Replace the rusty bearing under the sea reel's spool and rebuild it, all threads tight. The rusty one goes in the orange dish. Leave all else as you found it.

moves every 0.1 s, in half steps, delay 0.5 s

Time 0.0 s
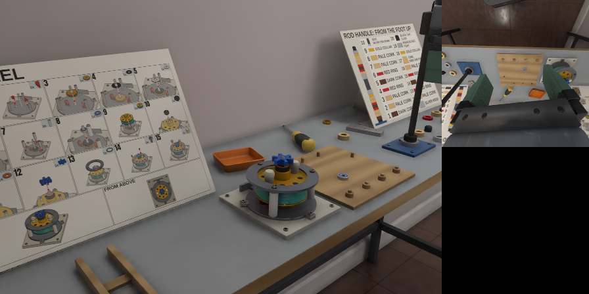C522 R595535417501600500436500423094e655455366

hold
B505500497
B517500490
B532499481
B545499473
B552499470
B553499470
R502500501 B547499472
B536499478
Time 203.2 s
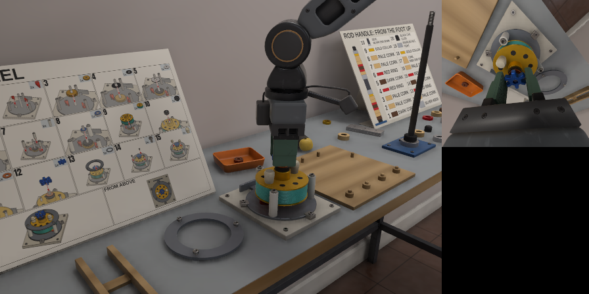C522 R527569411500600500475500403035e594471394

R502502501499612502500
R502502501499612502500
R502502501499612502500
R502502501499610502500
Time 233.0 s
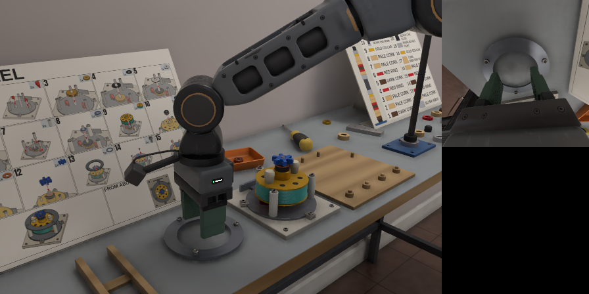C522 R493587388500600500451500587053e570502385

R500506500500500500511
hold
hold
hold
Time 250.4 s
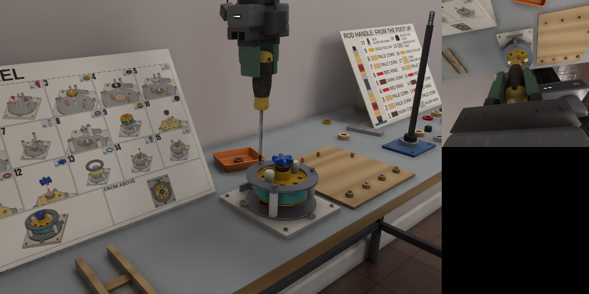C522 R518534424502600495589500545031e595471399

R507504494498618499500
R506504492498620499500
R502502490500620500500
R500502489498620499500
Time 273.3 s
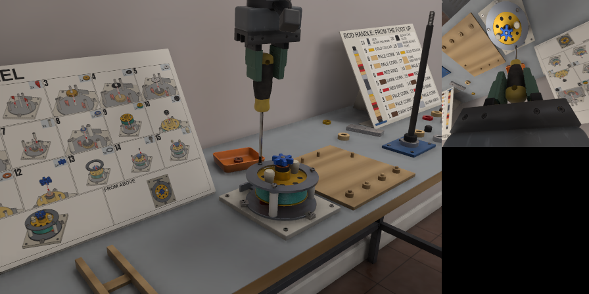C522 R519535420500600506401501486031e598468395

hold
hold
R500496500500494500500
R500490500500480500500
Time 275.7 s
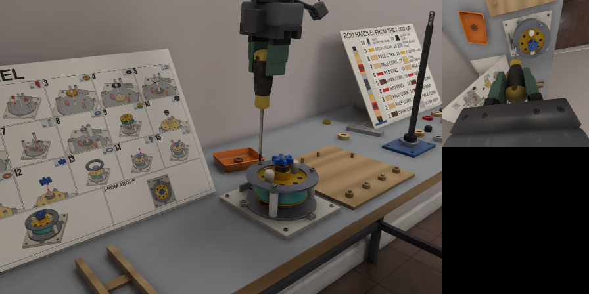C522 R520533423496600497570501428031e601467397

R493500497500384500500
R493500495500392500500
R495506496499432502500
R501512498500484500500
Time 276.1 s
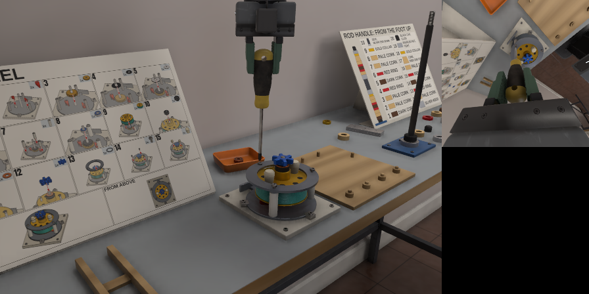C522 R518533424501600495598500520031e596470399

R505510504500544500500
R504504506500590500500
R507504505500612500500
R507504503500616500500
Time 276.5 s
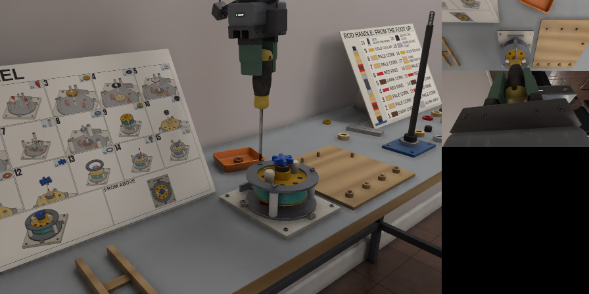C522 R516533423504600497553501585031e594472399

R508502501500614500500
R508502501498614499500
R507502499498614499500
R508502497500614500500
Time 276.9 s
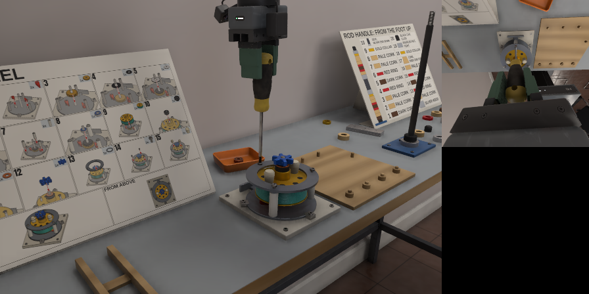C522 R517535424503600496576501565031e595471399

R506502496500614500500
R504502495498614499500
R502502494498614499500
R501502492500616500500
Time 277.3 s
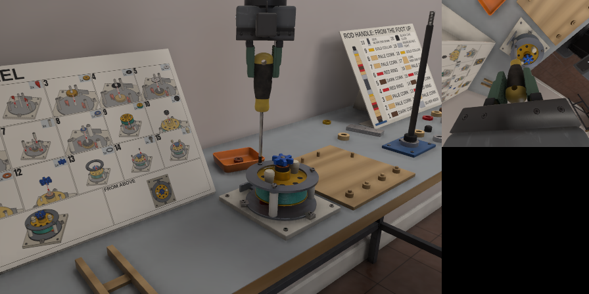C522 R519535424498600495596501474031e599468398

R499502491500616500500
R499502493500616500500
R497502492499616502500
R496502494499610502500
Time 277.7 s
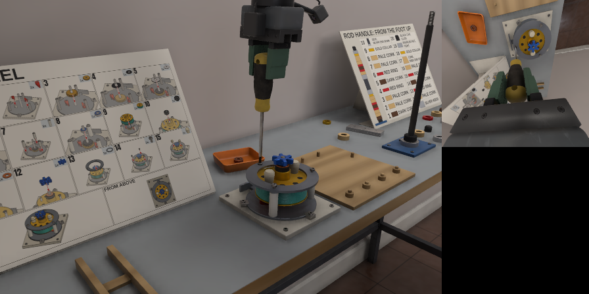C522 R521535423495600498543500410031e601466397

R497502497499572502500
hold
hold
R499502502498506499500
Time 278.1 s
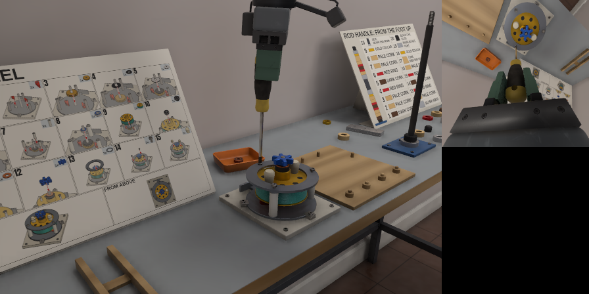C522 R521535421496600503470501405031e601466396

hold
hold
R498502499500538500500
R496502498500572500500
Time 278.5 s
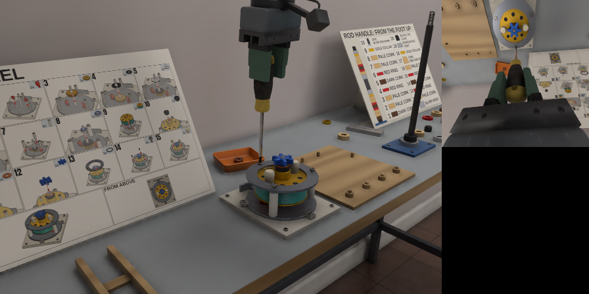C522 R520535420497600505428501431031e601466395

R494502498500586500500
R494502498499588502500
R494502500499588502500
R494502500497582501500
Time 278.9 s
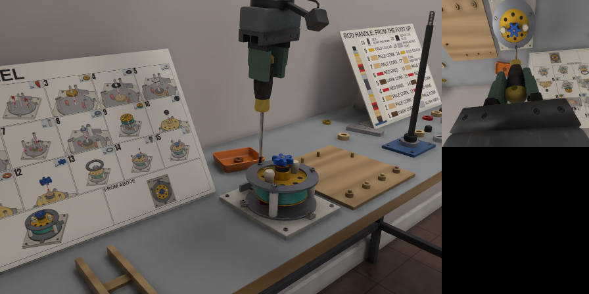C522 R520535420497600504425501433031e601467395

R496504500497556501500
hold
hold
hold
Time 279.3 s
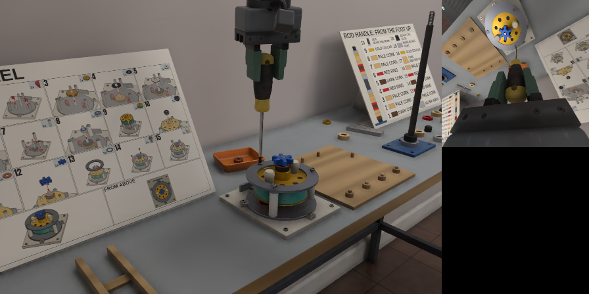C522 R519535420500600506401501486031e599468395

R500502500500490500500
R501500498500476500500
R503494499500478500500
R500484500500486500500
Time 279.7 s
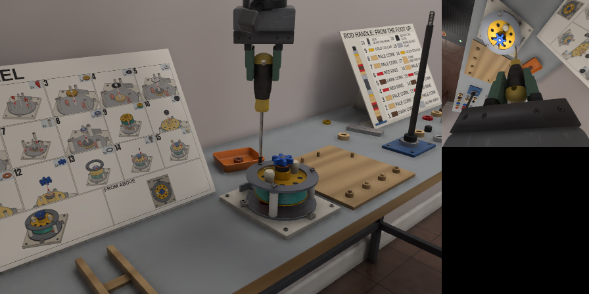C522 R518535420502600505401501514031e598469395

R500478500500464500500
R499478497500432500500
R500480494500410500500
R499484491500402500500
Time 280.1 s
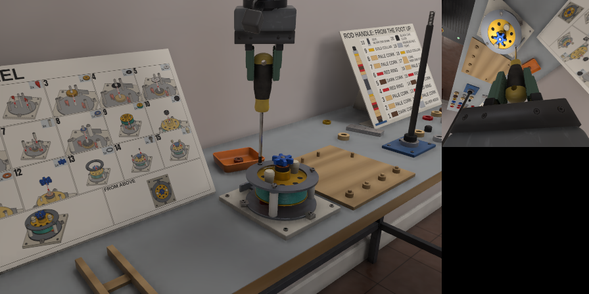C522 R519535420501600506400501504031e598468395

R501488487500398500500
R501490483500396500500
R500490478500398500500
R500492478502398501500
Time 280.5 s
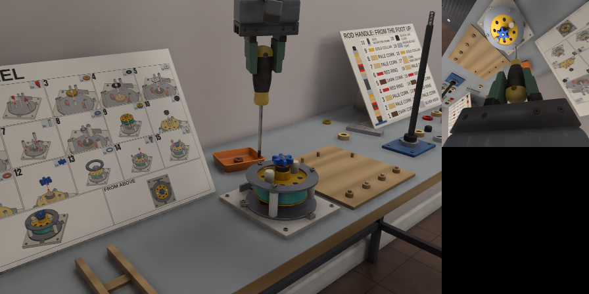C522 R518530420499600505405501468031e600467395

R501494477502398501500
R502494475500396500500
R501494477500396500500
R503496477500398500500
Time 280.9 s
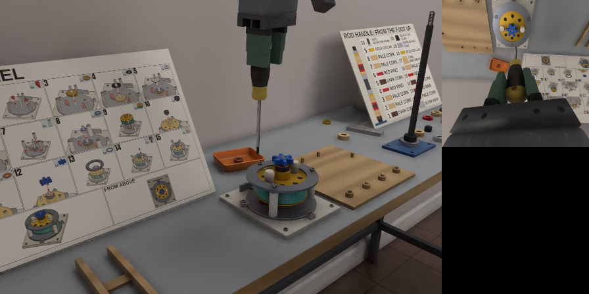C522 R518528416496600503454501411031e602465393

R503494477500398500500
R503494477500396500500
R501494477500396500500
R501496477500398500500
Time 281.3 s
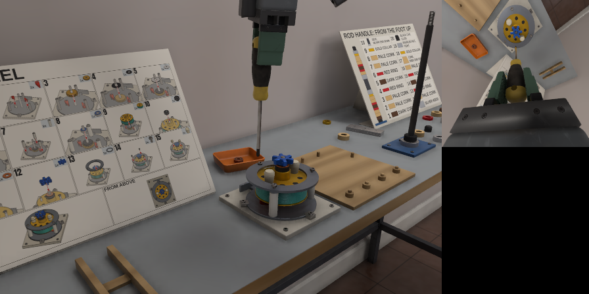C522 R519527411495600499530501405031e603465392

R503496477500398500500
R504496480500398500500
R503498482500398500500
R502502484499396502500
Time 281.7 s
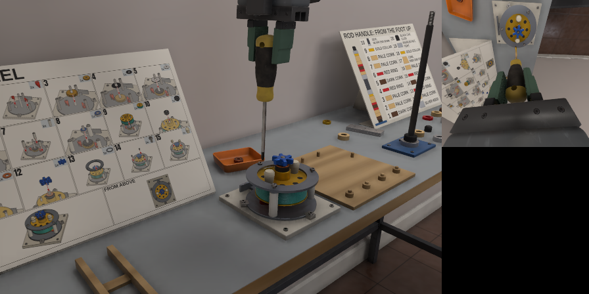C522 R519525406497600495589501454031e603465391

R503508488499396502500
R501512492500402500500
R500520496500420500500
R500522500500444500500
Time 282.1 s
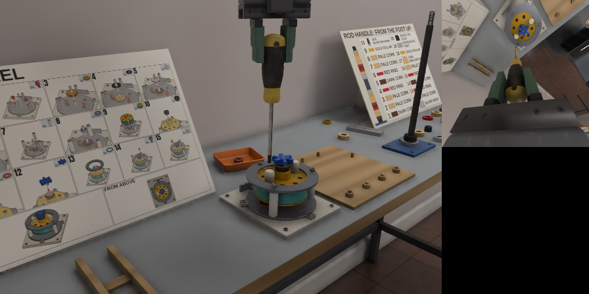C522 R520525401501600495596500529031e602465390

R502514501500470500500
R500506500
hold
hold
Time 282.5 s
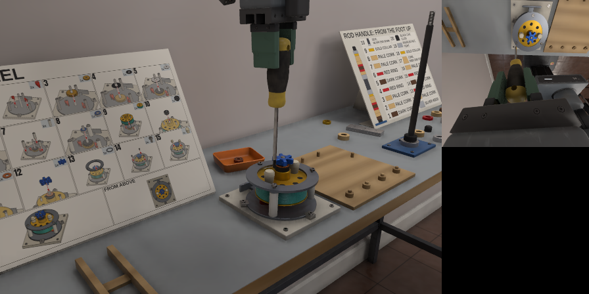C522 R520527399505600496551501586031e600466389

hold
hold
hold
R502508501
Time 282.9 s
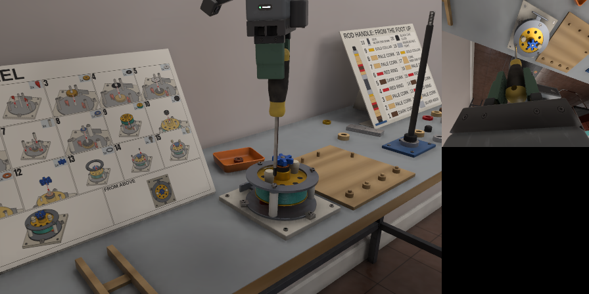C522 R520530399505600497533501594031e600466389

R502518501
R499522502
R499518502
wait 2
R500504500
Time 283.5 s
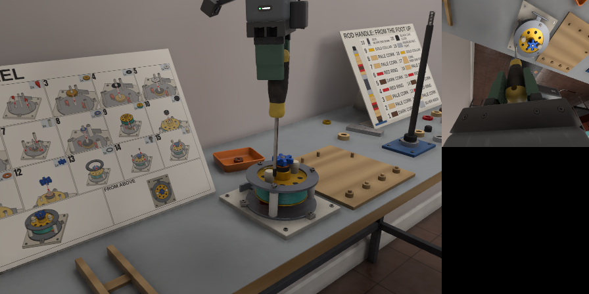C522 R520531399505600497533501594031e600466389

hold
R500504500502506501500
R503504503500548500500
R504504506500594500500
